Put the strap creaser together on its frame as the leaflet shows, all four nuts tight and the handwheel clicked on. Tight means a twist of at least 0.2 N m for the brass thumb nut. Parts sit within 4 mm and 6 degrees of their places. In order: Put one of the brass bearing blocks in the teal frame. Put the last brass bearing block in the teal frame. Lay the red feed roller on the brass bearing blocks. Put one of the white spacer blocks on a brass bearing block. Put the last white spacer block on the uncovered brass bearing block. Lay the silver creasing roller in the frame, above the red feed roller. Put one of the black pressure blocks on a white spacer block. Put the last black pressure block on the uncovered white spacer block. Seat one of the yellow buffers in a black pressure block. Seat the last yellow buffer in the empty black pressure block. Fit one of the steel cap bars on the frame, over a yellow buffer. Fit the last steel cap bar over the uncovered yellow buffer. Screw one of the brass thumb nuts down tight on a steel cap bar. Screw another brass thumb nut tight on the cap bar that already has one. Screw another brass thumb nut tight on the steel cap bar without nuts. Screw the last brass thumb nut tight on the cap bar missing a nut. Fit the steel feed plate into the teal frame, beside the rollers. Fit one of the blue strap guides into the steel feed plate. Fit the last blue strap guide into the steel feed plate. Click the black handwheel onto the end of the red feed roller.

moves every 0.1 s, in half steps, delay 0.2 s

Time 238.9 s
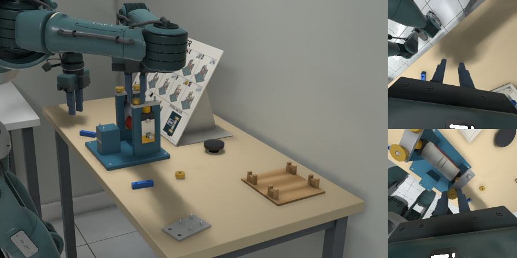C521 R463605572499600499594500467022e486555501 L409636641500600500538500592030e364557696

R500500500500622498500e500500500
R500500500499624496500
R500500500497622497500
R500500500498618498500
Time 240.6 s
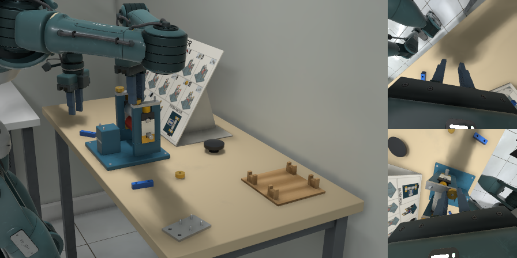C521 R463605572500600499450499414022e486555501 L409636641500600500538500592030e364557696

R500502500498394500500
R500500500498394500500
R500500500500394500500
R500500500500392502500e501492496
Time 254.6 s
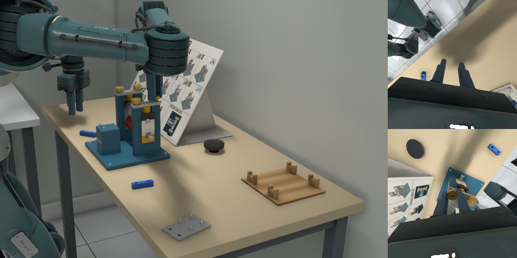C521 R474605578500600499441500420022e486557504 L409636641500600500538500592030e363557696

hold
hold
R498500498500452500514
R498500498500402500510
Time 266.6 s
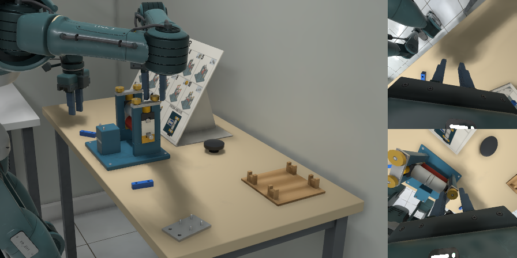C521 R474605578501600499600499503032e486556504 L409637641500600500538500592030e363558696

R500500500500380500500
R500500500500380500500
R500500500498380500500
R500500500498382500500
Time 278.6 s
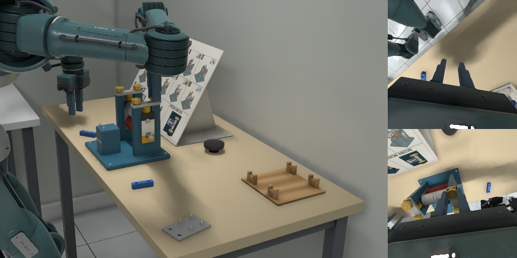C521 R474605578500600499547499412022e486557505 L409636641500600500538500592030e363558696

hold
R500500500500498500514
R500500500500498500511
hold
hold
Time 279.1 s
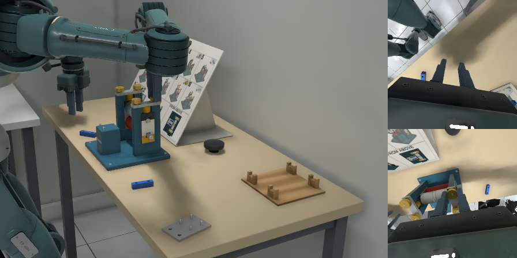C521 R474605578500600499548499412027e486557504 L409636641500600500538500592030e363558696

R500494500
R500470498
R502452489500498500504
R511464457500496500500
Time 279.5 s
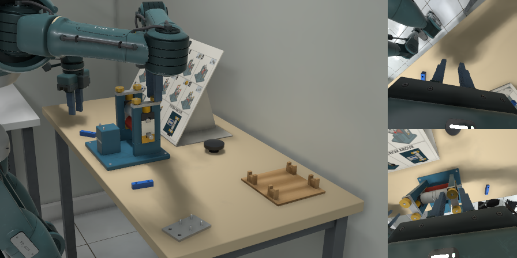C521 R474603578500600499548499412033e486556505 L409636641500600500538500592030e363558696

R517490422500494500509
R523516401500494500500
R524528398500494500505
R524534398500494500500
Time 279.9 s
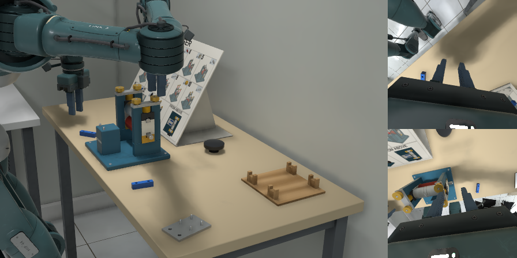C521 R478600564500600500552500414042e482555490 L409636641500600500538500592030e363558696

R524536396498492500505
R524534398498492500500
R524534398500492500504
R524534398500492500500
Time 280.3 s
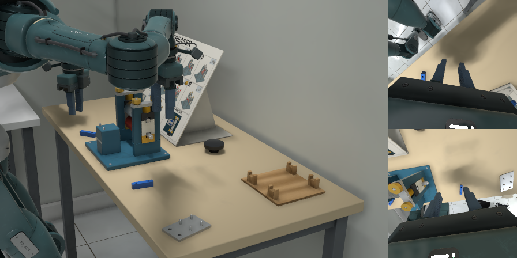C521 R483607543500600500556500417052e470555468 L409636641500600500538500592030e363558696

R524534396500494500505
R524534396500494498500
R524534396498492498505
R524534396498492500500
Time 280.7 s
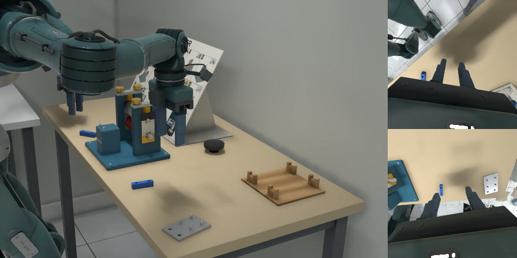C521 R488614521500600501560500420061e454552454 L409636641500600500538500592030e363558696

R526534396500492500505
R524534398500492500500e454486476
R523536401500494500503e462490484
R520540416500494500500e477494491
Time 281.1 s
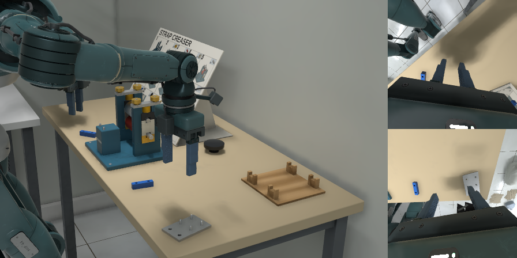C521 R493621502500600500564500423071e444548449 L409636641500600500538500592030e363558696

R514546433498494500500e491498496
R510546463
R503542487
R500528500
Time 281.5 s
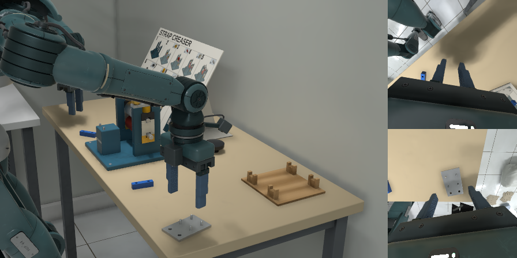C521 R497631485500600500567501426074e439547446 L409636641500600500538500592030e363558696

R500514500
hold
hold
hold
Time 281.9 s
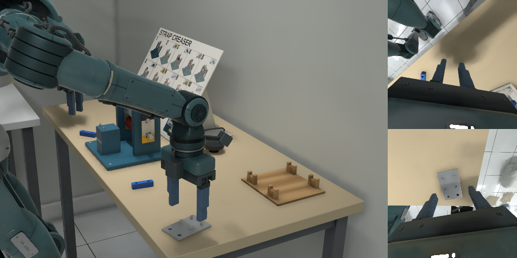C521 R497635485500600500567500426074e441547447 L409636641500600500538500592030e363558696

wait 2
R497514505502502500500
R495530507
R495538505
R497536503
R498532500
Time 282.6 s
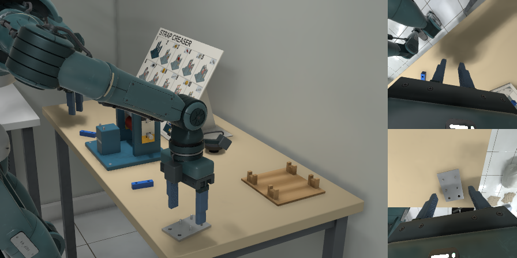C521 R497639486500600501567501426074e443548448 L409636641500600500538500592030e363558696

R500528500
R500518500
R500506500
hold
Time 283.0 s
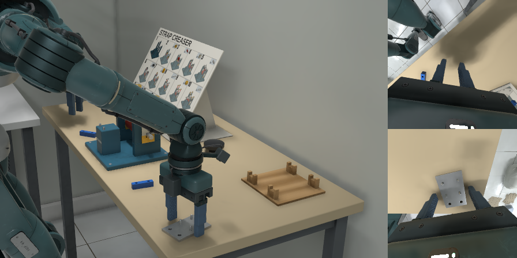C521 R496646486500600501567501425074e445549449 L409636641500600500538500592030e363558696

R500500500500500500473
hold
hold
hold
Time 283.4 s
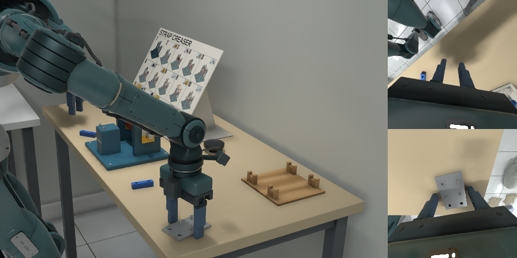C521 R496646486500600501567501425062e445549449 L409636641500600500538500592030e363558696

hold
hold
R500486500
R500458500
R500430502
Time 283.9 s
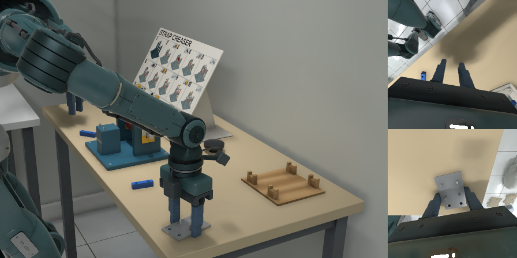C521 R496646486500600501567501425055e445549449 L409636641500600500538500592030e363558696

R498412502
R494410512500502500500
R486412528500504500500
R474424551500504500500e487502495
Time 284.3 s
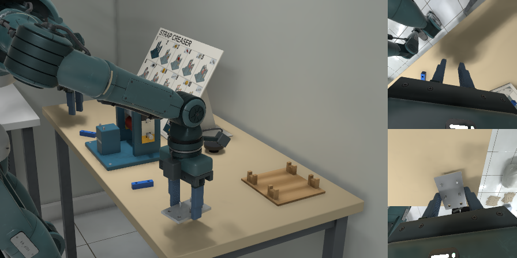C521 R496631486500600501567501425055e438546446 L409636641500600500538500592030e363558696

R463442574500504500500
R455454590500506500500
R450464597500508502500
R450470597500508502500
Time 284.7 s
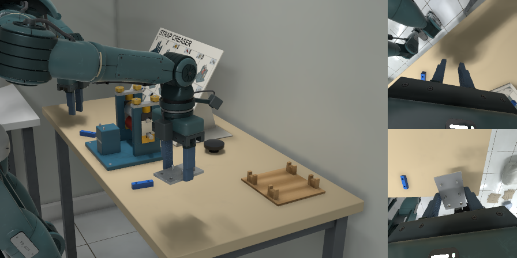C521 R491617496501600501565500424055e437546445 L409636641500600500538500592030e363558696

R448472600500506500500
R448470600502506500500
R448470600502506502500
R450470597500508502500
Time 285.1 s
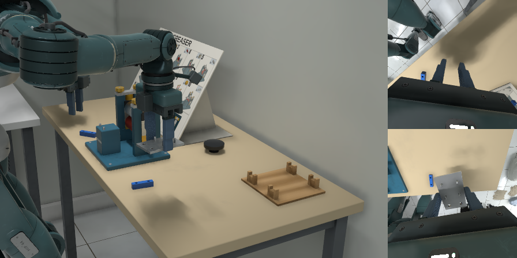C521 R480610516500600500561500420055e446549449 L409636641500600500538500592030e363558696

R450470597500508500500e592514574
R450470597500506500500e592512592
R448468598500506500500e591508603
R446472598502508502500e581508615
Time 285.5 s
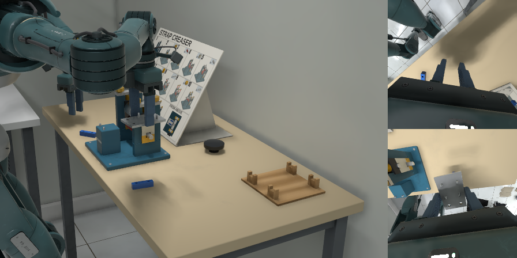C521 R469604537500600500556500417055e463553462 L409636641500600500538500592030e363558696

R448472600502508502500e570498632
R448476600500508502500e559494636
R448486600500506500500e546494639
R452502589500506500500e528504625
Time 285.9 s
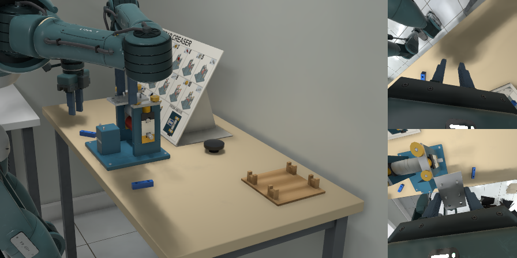C521 R456597560500600500552500414055e484554494 L409636641500600500538500592030e363557696

R461520572e514510597
R474538551502504502500
R486558528
R492570512
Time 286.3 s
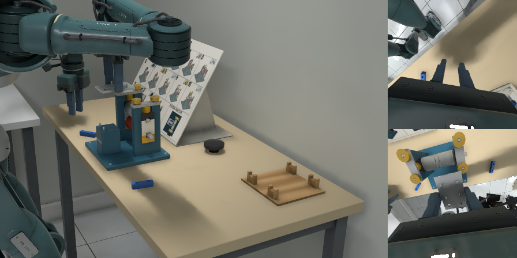C521 R448598576501600499549499413055e488554513 L409636641500600500538500592030e363558696

R498572502500500500500
R500566500
R500554498
R500536498
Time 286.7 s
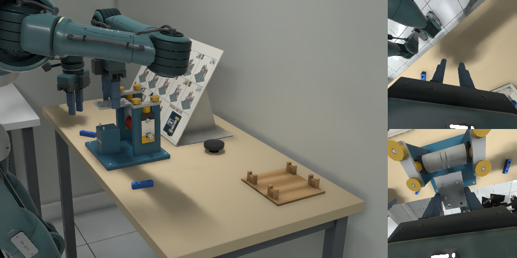C521 R446614580500600500548500412055e487564517 L409636641500600500538500592030e363557696

R502518500
R500506500
R500500500
hold
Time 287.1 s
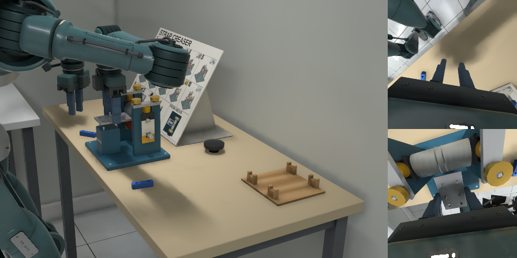C521 R446620580500600500548500412055e486567516 L409636641500600500538500592030e363557696

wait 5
R500502500
R500506500500500498500
R498510500
R498510500
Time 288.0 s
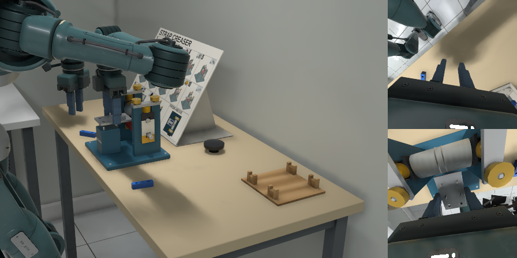C521 R446621580500600500548500412055e486567516 L409636641500600500538500592030e363557696

R500510500
R500510500
R500510500
R500510500
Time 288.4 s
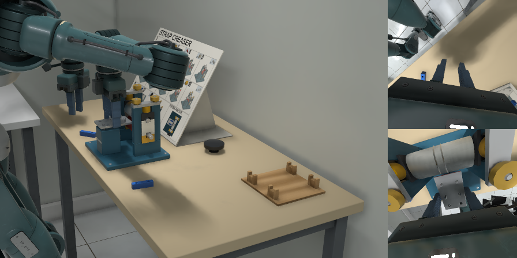C521 R446623580501600500548499412055e486568516 L409636641500600500538500592030e363557696

R500506500
R500498500
hold
hold
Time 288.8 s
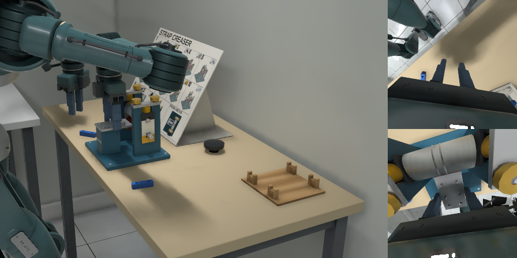C521 R446625580501600500548499412055e485569516 L409636641500600500538500592030e363557696

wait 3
R500500500500500500514
R500500500500500500510
hold
hold
R500498498 L502500498
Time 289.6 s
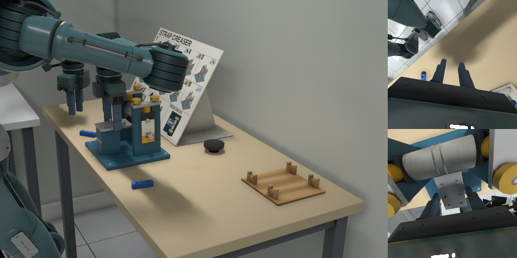C521 R446625580501600500548499412065e485569516 L409636641500600500538500592030e363557696

R500476498 L510496479
R500450500 L523492456
R500430500500498500500 L534490433
R502418498500494500497 L541488419
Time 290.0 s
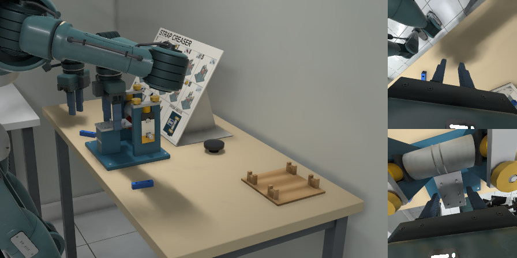C521 R446621580501600500548499412065e486567516 L410636639500600500538500592030e369558695

R507418484500478500507 L544486414
R516424470500460500497 L543488419
R521440458500446502500 L532500440
R524456452498438502494 L517514465
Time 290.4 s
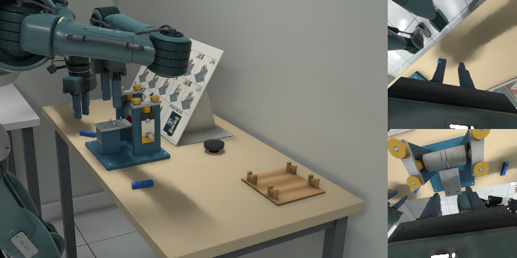C521 R446607578501600500554499416062e487560516 L418634624500600500538500592030e386561690

R524472452498434500504 L507516486
R524482452500432498490 L503510495
R523492454500434500500
R523502454500432500497
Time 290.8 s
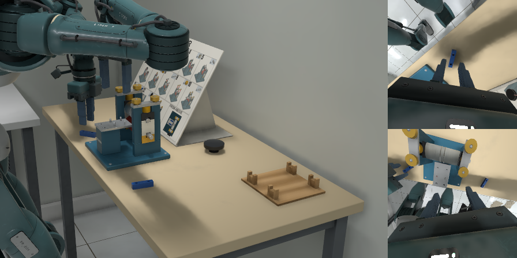C521 R452596568500600500588500452059e486554500 L423635615500600500538500593030e397565683

R521510458498432500500 L500500500
R520516461498432500497
R518522463500432500500
R518528463500432500497e473502443
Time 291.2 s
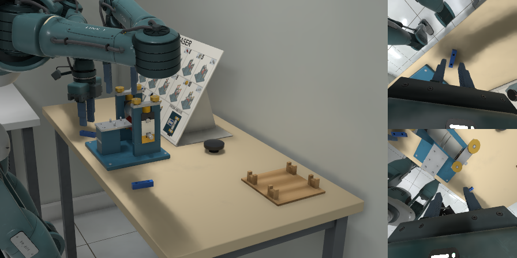C521 R456597558500600500600500499048e481555487 L423636615500600500538500592030e397565683

R518532463500432500500
R517534465500432500497
R515540468500434500500
R516542470500434498497
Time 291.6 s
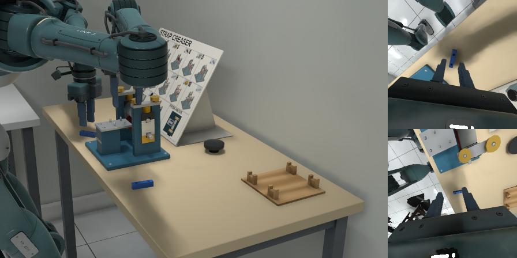C521 R460602552499600500591500542045e477556478 L423636615500600500538500592030e397565684

R515546468500432498500
R514548470500432500500
R514548470500434500500
R516548470500434500494
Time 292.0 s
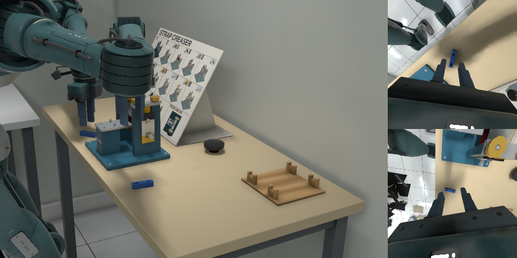C521 R464612544499600500555500583039e469558468 L423636615500600500538500592030e397565684

R514550470500432500500
R514550470500432500500
R514548472500432500500
R514548472500436500497
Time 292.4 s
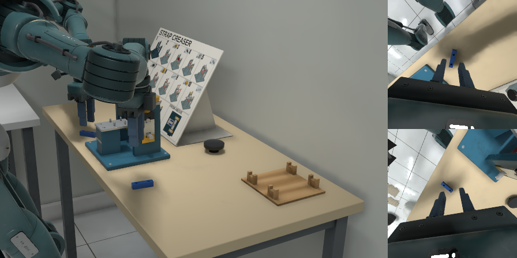C521 R467623538499600500509500600033e463558462 L423636615500600500538500592030e397565684

R511548477500450498507
R507546484500466498500
R503532493500482500500
hold
